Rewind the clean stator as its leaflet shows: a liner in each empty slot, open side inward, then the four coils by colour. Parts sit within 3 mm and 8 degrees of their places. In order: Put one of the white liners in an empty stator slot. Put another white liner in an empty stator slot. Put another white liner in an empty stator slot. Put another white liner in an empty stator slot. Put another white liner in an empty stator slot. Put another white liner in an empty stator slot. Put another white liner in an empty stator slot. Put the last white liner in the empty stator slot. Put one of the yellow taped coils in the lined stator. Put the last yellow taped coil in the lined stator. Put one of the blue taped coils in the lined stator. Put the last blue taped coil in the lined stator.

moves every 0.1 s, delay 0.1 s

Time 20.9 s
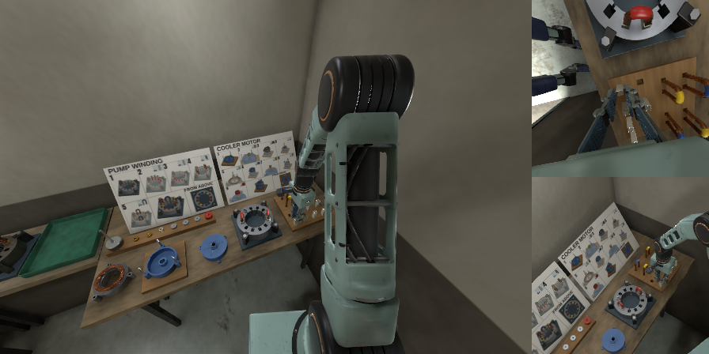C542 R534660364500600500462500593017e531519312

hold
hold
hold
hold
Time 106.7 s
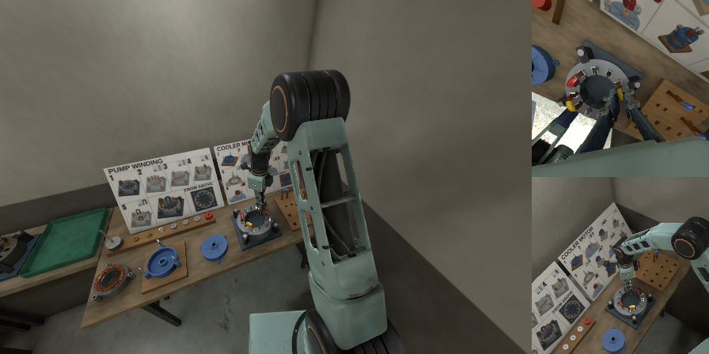C542 R494652378500600500539500592011e515524315

hold
hold
hold
hold
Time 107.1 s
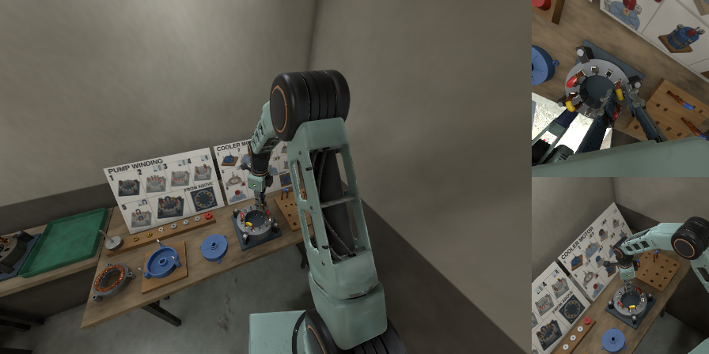C542 R494653378500600500539500592024e515524315

R500496500
R500488500
R501483501500499500500
R505483504500497500500
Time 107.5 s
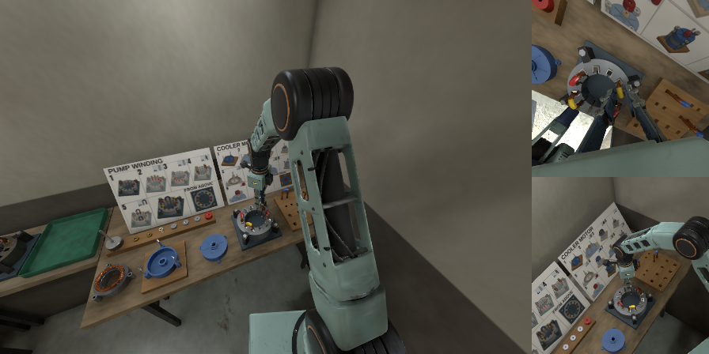C542 R494649378500600500539500592024e516523314

R513487511500491500500
R524494520500483500500
R536500528500474500500
R545501537500466500500
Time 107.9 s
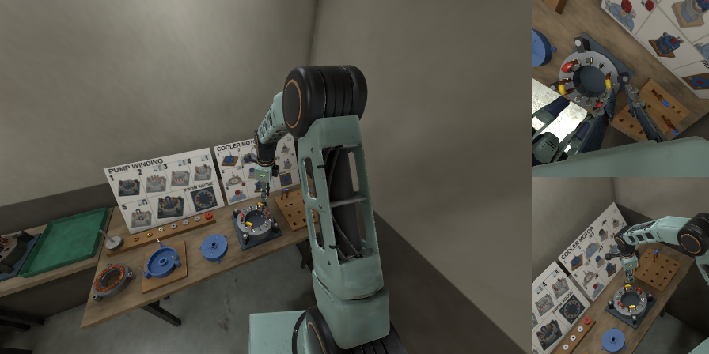C542 R502645384500600500520500598024e520523315

R547500538500465500500
R544501535501468500500
R533502526501476500500
R520503516501486500500
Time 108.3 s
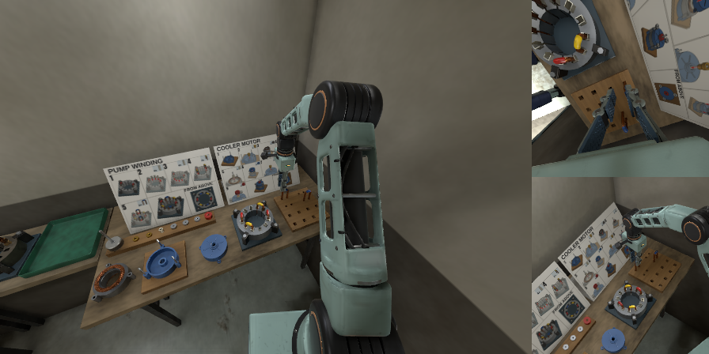C542 R522645399500600500472500596024e532530323

R509503508501493500500
hold
hold
hold
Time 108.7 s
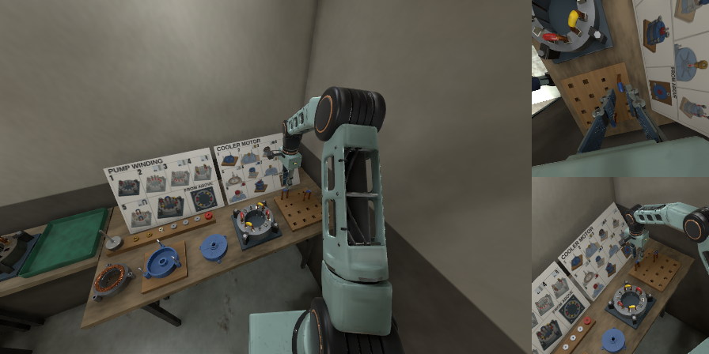C542 R526646402500600500463500593024e536533326

hold
hold
R500504500
R499509500
R499516500500499500500
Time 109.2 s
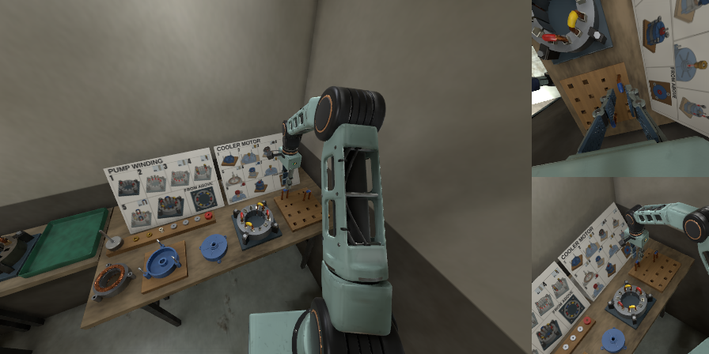C542 R525647402500600501463500593024e536533326

R499520500
R500517500
R500511500
R500505500
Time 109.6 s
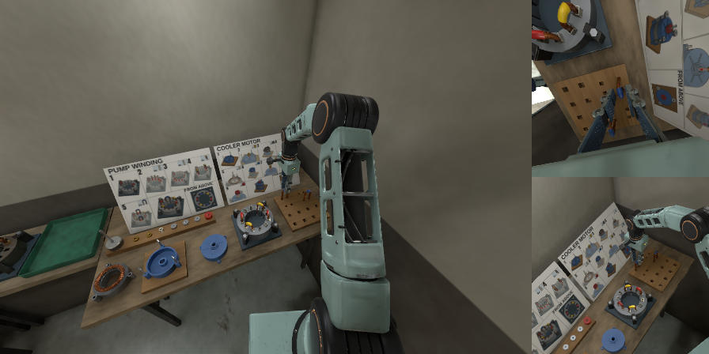C542 R525654402500600500463500593024e536536329

hold
hold
R501500500500500500483
hold
R500500500
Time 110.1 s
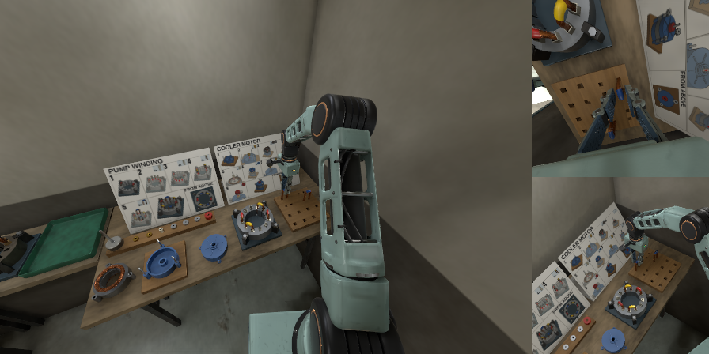C542 R525655402500600500463500593023e536537329

hold
hold
hold
hold
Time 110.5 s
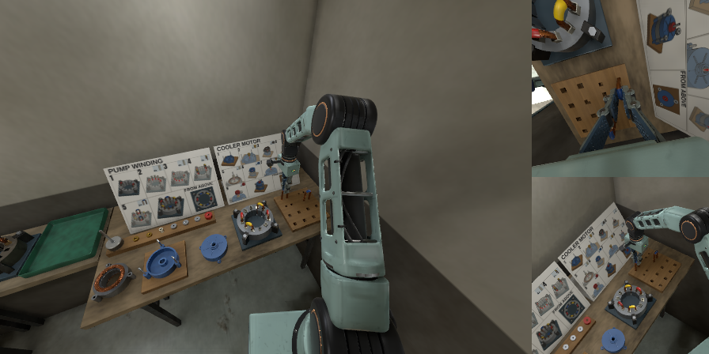C542 R525655402500600500463500593011e536537329

hold
R500492500
R500482500
R497467498
R491455494500499500500
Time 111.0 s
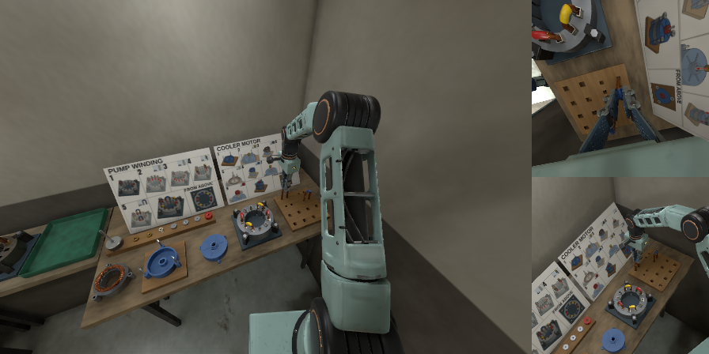C542 R525650402500600501463500593011e536535328

R479450488500497499500
R467454480499494499500
R454466473499492500500
R446481468499491500500
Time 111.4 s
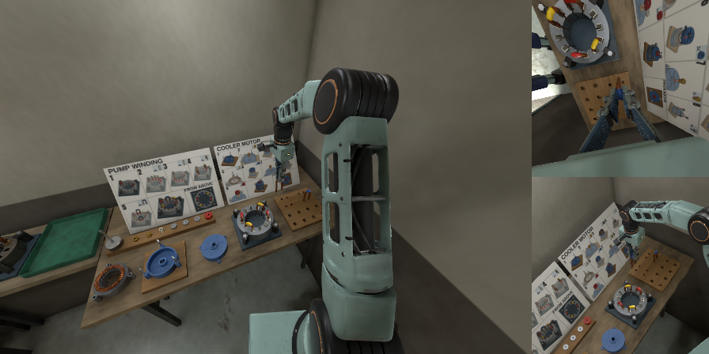C542 R514630396501600501457499590011e533525318

R442493466499490500500
R443501466499490501500e478492486
R451510471499492501500e480496492
R462516477500494500500e485501498
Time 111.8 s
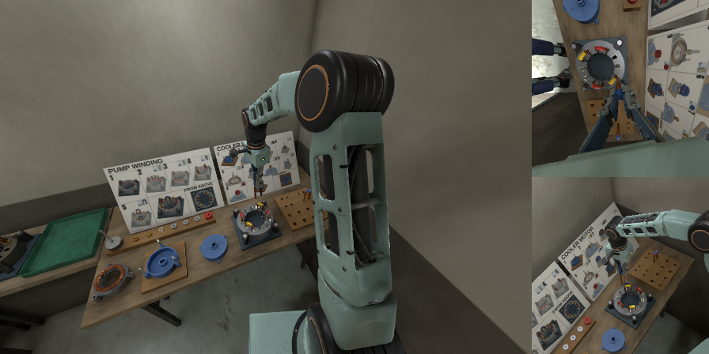C542 R490628381500600500444500583011e524519310

R477519486500496500500
R488517493500498501500
R495511497
R499507499
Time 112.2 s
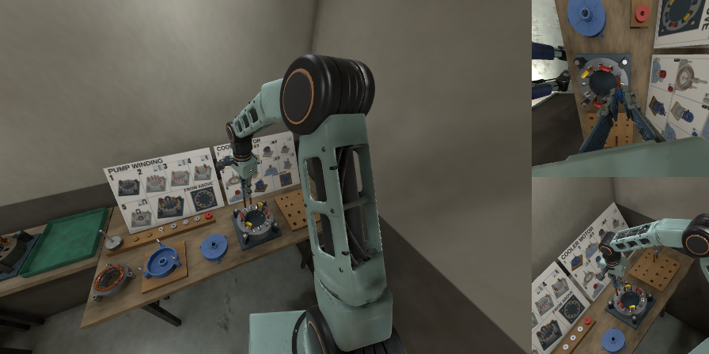C542 R480635376500600500440500580011e520520311

R500503500
hold
R500500500
hold
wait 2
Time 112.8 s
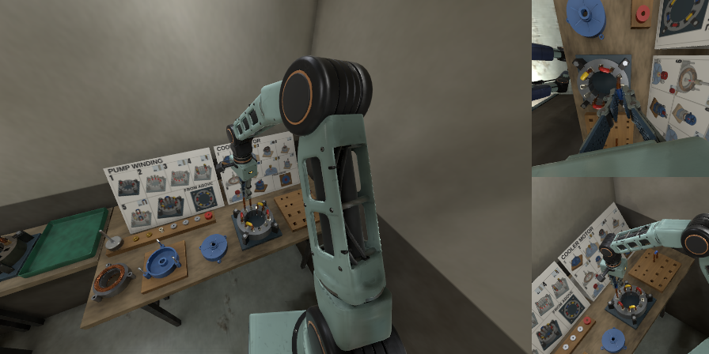C542 R480636376500600500440500580011e519520311

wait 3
R500500500
R501501501
R501503501
R500504500
R500505500
R500505500
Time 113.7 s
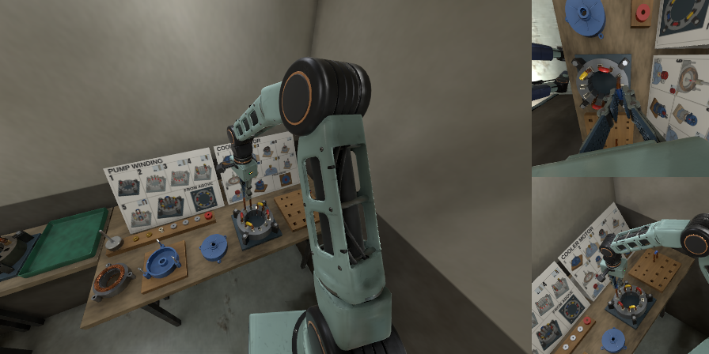C542 R480638376500600500440500580011e519521312

R500505500
R500505499
R500505500
R500505500
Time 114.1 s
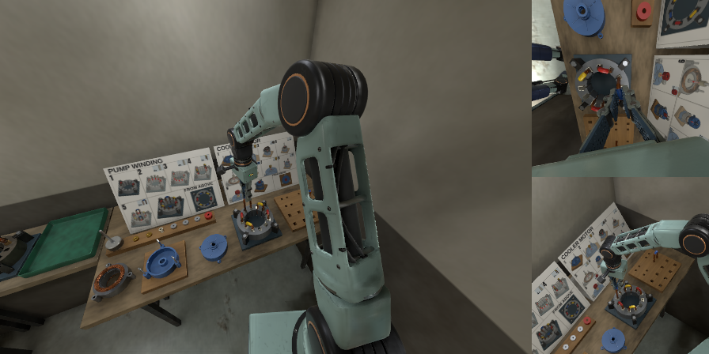C542 R480640376500600500440500580011e519521313

R500505500
R500505500
R500505500
R500505500
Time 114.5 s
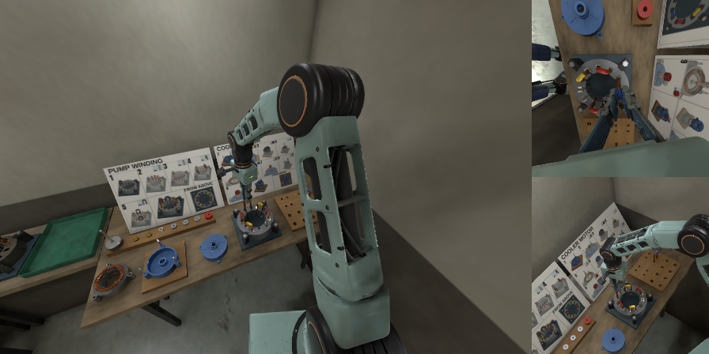C542 R480642376500600500440500580011e519522314

R501505500
R501505500
R500505500
R500505500
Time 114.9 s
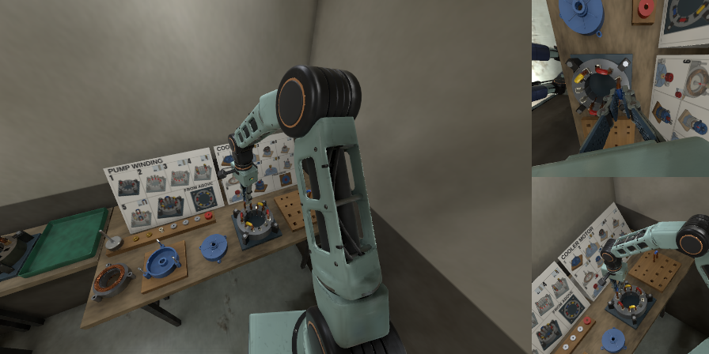C542 R481644376500600500440500580011e518523315

R500505500
R500505500
R500505500
R500505500
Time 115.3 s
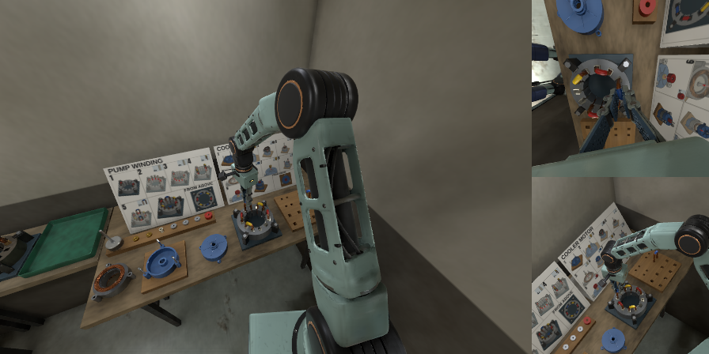C542 R481647376500600500440500580011e518524316

R500505500
R500505500
R500505500
R500505500
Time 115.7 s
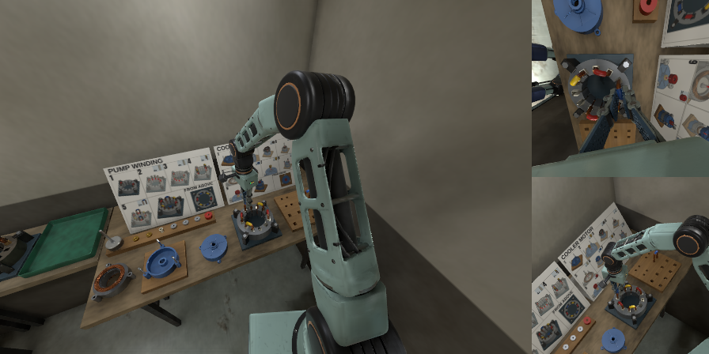C542 R481649376500600500440500580011e518525317

R500505500
R500504500
R500504500
R500503500
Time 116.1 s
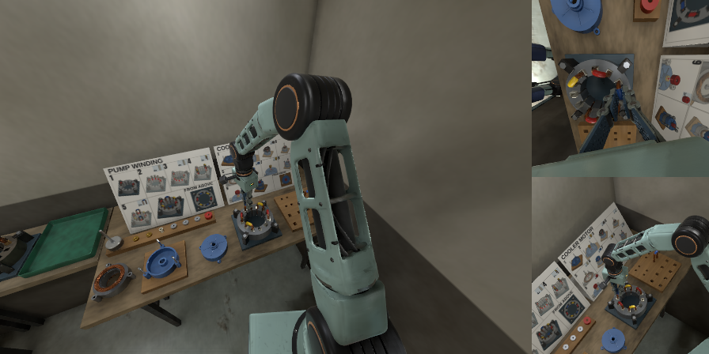C542 R481651376500600500440500580011e517526318

hold
hold
R500500500500500500515
R500500500500500500513
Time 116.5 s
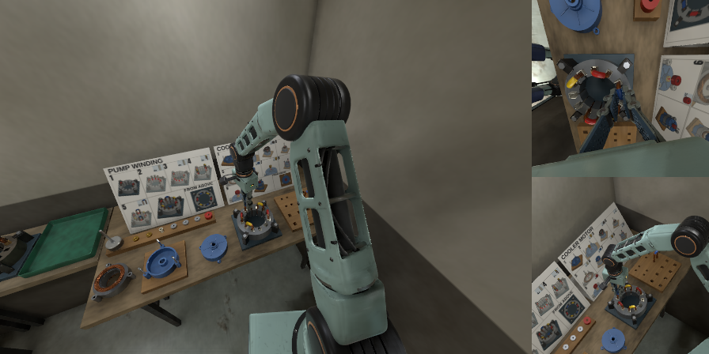C542 R481652376500600500440500580011e517526318

hold
hold
R500499500
R500493500
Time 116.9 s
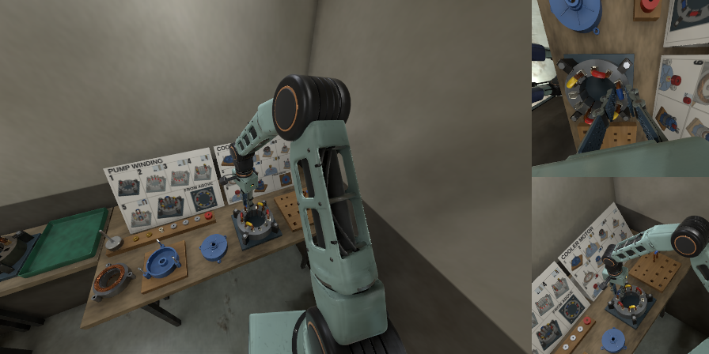C542 R481652376500600500440500580024e517526318

R500485500
R504482501
R510484503
R522491508499502500500
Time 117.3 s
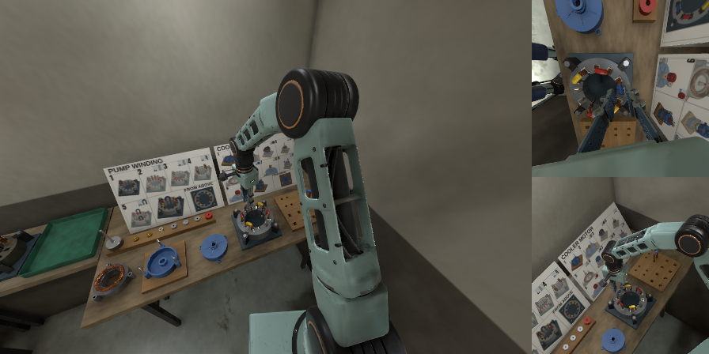C542 R482646377500600501440499580024e518524316

R536497513500503500500
R550500517500504500500
R560500520500506500500
R564500522500507500500
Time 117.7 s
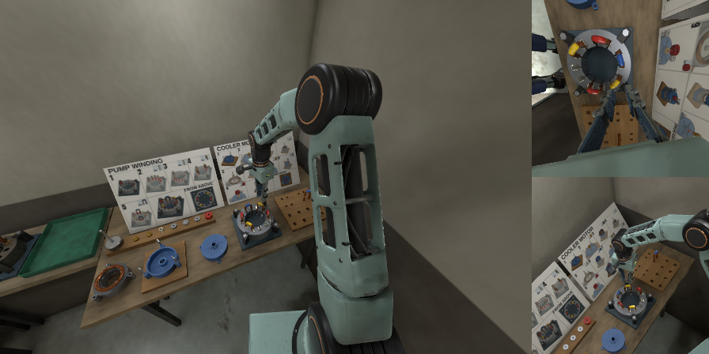C542 R499644383500600501445499583024e526523316

R565501522500508500500
R564501521500508500500
R565500523500508499500
R561500521500507499500e521511510
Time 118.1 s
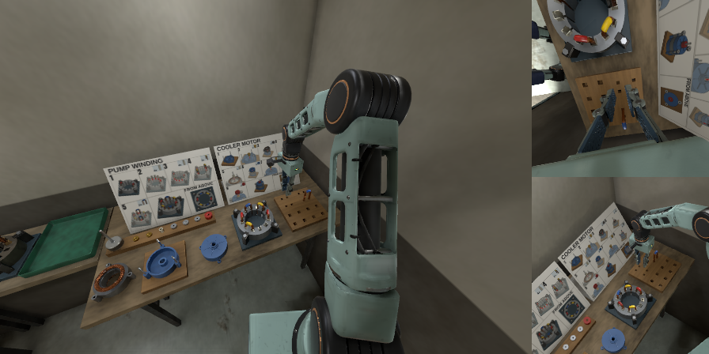C542 R528645392500600500455500589024e538525319

R557500520500506500500e520512509
R545502515500504500500
R531504510
R516502506501501499500
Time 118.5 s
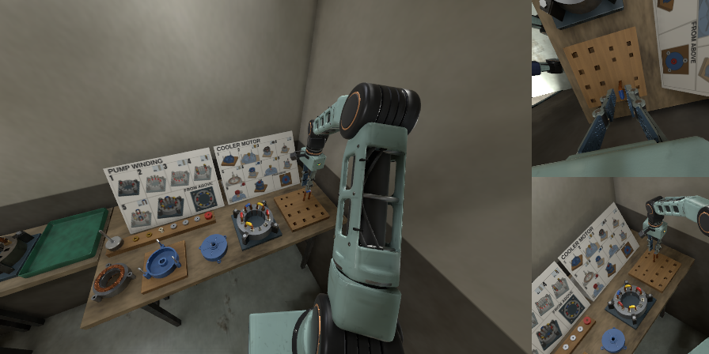C542 R550645399499600499462500592024e547531323

R506501503
hold
R500500500
hold
hold
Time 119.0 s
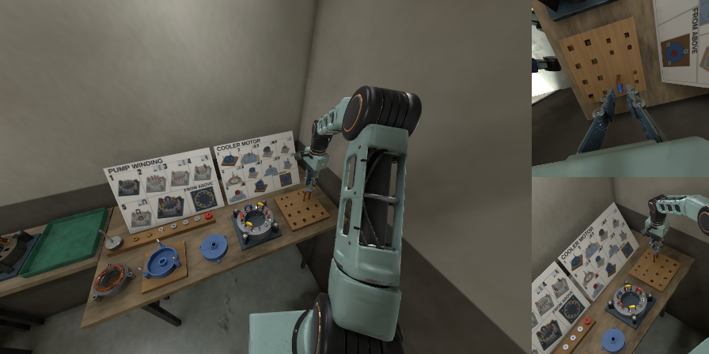C542 R553646400500600500462500593024e549532324

hold
R500504500
R500509499
R501516499
R501520499
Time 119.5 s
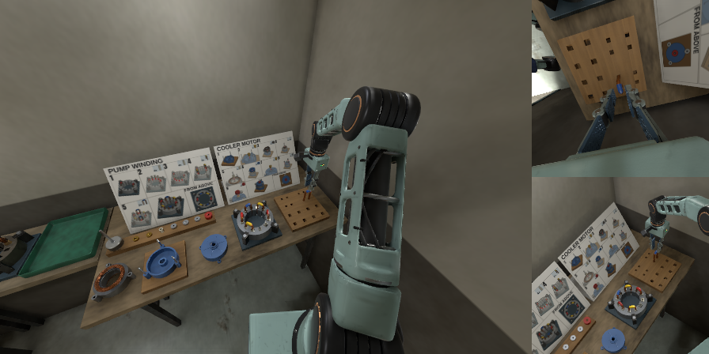C542 R553647400500600500462500593024e549533324

R501518499
R500511500
R500505500
hold
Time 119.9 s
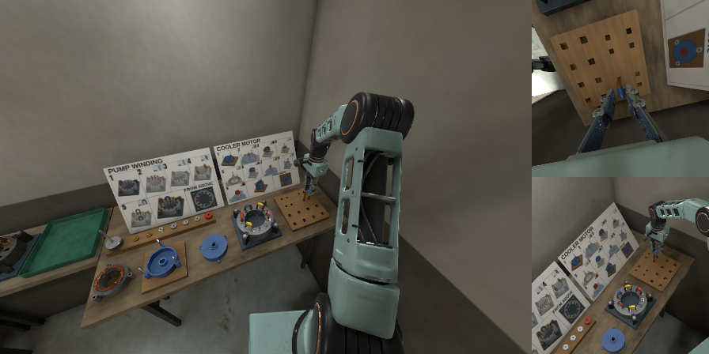C542 R553654400500600500462500593024e549536326

hold
R500500500500500499483
hold
R499500500500500500500
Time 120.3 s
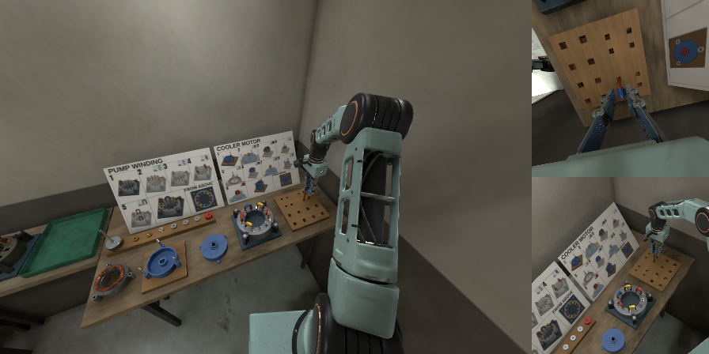C542 R553655400501600500462500593021e549536327

hold
R500500500
hold
hold
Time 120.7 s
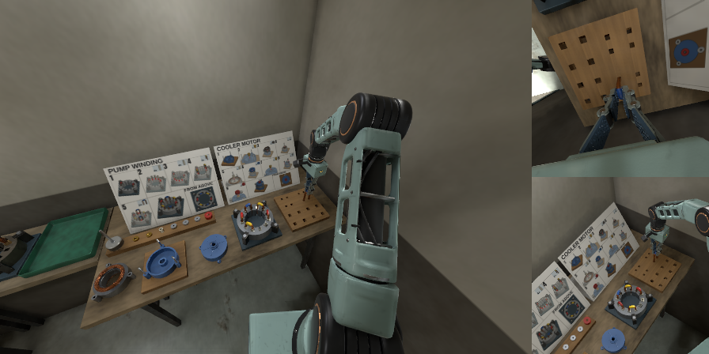C542 R553655400501600500462500593011e549536327

hold
R500492500
R500482500
R498468499500503500500
R496456497500508500500
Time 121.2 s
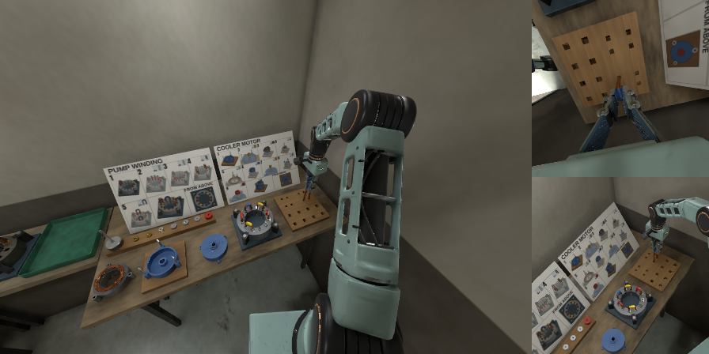C542 R553650400501600500463500593011e549534325

R491452492499519500500
R486455487499531500500
R478469482499542500500
R472483477499550500500
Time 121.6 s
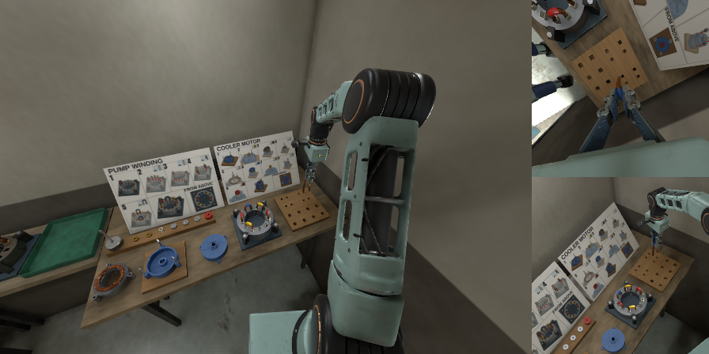C542 R548630396500600500498500600011e544524317

R466494471499553500500
R460498466499555500500
R454499461499556500500
R450500458499557500500
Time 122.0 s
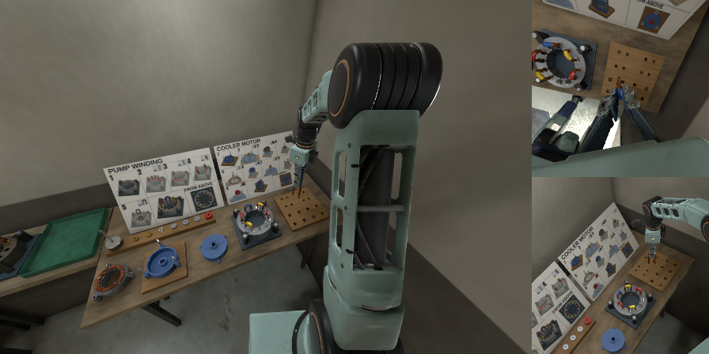C542 R532627383500600500571500571011e533516307

R450500457499556500500
R454500460499555500500
R459500464499556501500
R465501470499556501500
